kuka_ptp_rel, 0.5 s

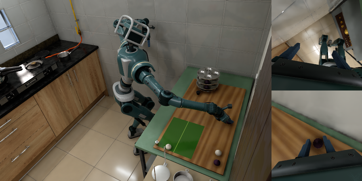R joints 62 83 -76 60 -59 36 -38, 506 -681 45, 71 -3 -71, -5 -100 0, 42. L joints 14 116 21 132 133 -96 46, 251 299 267, 0 0 -100, 0 -100 0, 110. Torso joints 292. Base. Camera -265 -1489 1143, 15 78 -61, 95 -27 -12

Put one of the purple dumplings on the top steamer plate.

R: PTP_REL {A1 -1.12, A2 -0.68, A3 -0.11, A4 -0.91, A5 1.72, A6 -0.78, A7 -1.59}
R: GRIP(34.7)
L: PTP_REL {A1 -0.08, A2 0.06, A3 0.04, A4 -0.02, A5 0.02, A6 0.04, A7 -0.01}
